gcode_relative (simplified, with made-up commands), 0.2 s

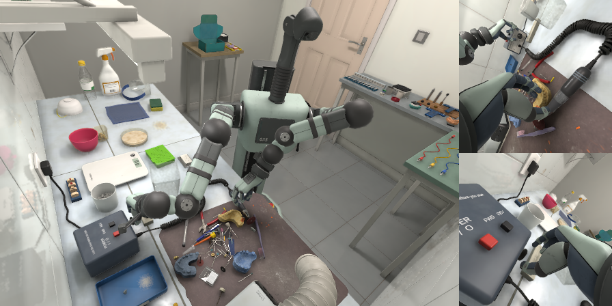R 464 -495 68, -4 -19 -98, -83 -55 14, 22, tips 12 15 104, 13 64 105, 5 37 62, -8 34 55. L 380 -139 59, 14 7 -99, -41 91 0, 30, tips 13 -18 105, 20 -61 105, 5 -60 105, -8 -34 56. Base. Camera 942 -295 728, -77 12 -62, 6 99 11

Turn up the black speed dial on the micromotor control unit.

T1 G91 G1 X3.0 Y3.1 Z-0.7 A-3.3 B4.9 C-0.2 S22.4
